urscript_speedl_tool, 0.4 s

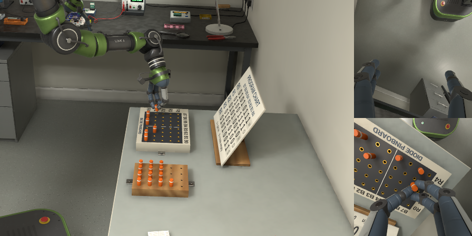R -28 813 1605, 0 100 0, -59 0 81, 0, tips 0 -7 143, 12 12 147, -12 -1 141. L -453 757 2269, 0 100 0, -91 0 -41, 126, tips 0 75 145, 12 -74 147, -12 -74 147. Base. Camera 895, 2 47 88, 100 -5 0

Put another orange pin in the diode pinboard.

speedl(in_tool([0.013, 0.017, 0.020, 0.00, 0.00, 0.00]), a=5) # right
rq_move(255) # right
set_thumb([0.000, 0.000, 0.000]) # right
set_index([0.000, -0.003, -0.003]) # right
set_middle([0.000, 0.000, 0.000]) # right
speedl(in_tool([0.000, 0.000, 0.000, 0.00, 0.00, 0.00]), a=5) # left
rq_move(0) # left
set_thumb([0.000, 0.000, 0.000]) # left
set_index([0.000, 0.000, 0.000]) # left
set_middle([0.000, 0.000, 0.000]) # left
set_base([0.000, 0.000, 0.000])
